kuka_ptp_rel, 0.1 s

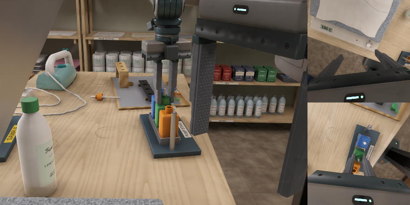R joints 95 6 -96 101 -86 84 165, 503 90 980, 0 0 -100, -94 -34 0, 29. L joints 106 86 -85 103 96 -109 49, 443 599 1110, 0 0 -100, 50 -86 0, 128. Torso joints 720. Base. Camera 545 895 1278, -1 -93 -36, -100 0 3

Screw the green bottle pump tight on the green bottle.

R: GRIP(20.7)
